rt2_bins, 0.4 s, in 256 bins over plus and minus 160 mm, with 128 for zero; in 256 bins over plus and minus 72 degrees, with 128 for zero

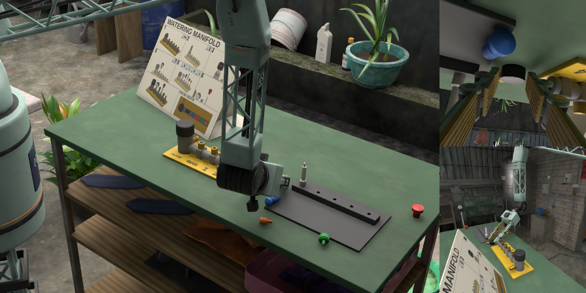R 759 -112 32, 51 65 -56, -79 62 0, 47. Base. Camera 217 -1399 976, 25 82 -52, 96 -29 1

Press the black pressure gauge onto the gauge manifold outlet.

0 129 129 126 128 128 128 187 128 128 128
